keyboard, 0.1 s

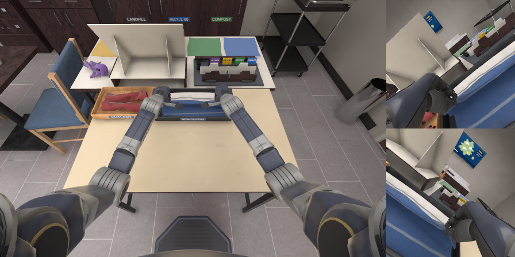R 122 627 592, -3 93 37, -6 -37 93, 0, tips 13 38 126, 20 52 126, 3 51 125, -13 47 122, -27 49 110. L -132 635 599, 2 93 37, -7 37 -92, 0, tips 15 -41 125, 24 -52 126, 4 -51 125, -13 -47 122, -27 -49 109. Base. Head 0 56. Camera 707, 0 83 56, 100 0 0

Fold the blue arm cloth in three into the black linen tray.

R> f4 s6 k1 L> a1 f2 s6
